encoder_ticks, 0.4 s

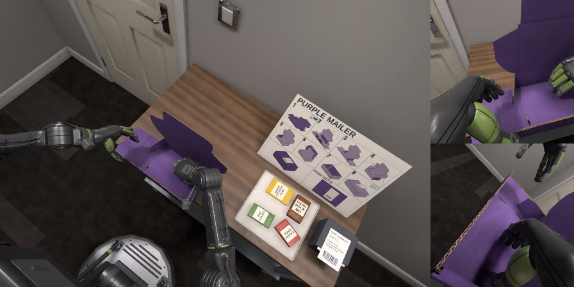R joints 62 24 -61 78 83 -71 -50, 532 -38 874, 11 -2 -99, -1 100 -2, 58, tips 15 10 125, 21 83 126, 4 84 126, -12 84 122, -27 86 109. L joints 45 63 -46 123 56 -58 70, 477 180 958, 6 -52 -85, -100 -9 -1, 74, tips 15 -2 124, 21 -91 126, 4 -91 125, -12 -92 122, -28 -93 108. Torso joints 405. Base. Camera 326 -237 1810, 38 19 -91, 57 -82 7
2751,2322,1358,2941,2994,1243,1483,58,15,10,125,21,83,126,4,84,126,-12,84,122,-27,86,109,2559,2761,1526,3445,2688,1388,2844,74,15,-2,124,21,-91,126,4,-91,125,-12,-92,122,-28,-93,108,405,0,0,2048

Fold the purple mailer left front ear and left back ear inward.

2736,2318,1353,2929,2984,1259,1468,58,15,11,125,21,83,126,3,84,126,-12,83,122,-27,86,109,2560,2759,1525,3441,2689,1389,2841,74,15,-3,124,21,-91,126,4,-91,125,-12,-91,122,-28,-93,107,404,0,0,2048
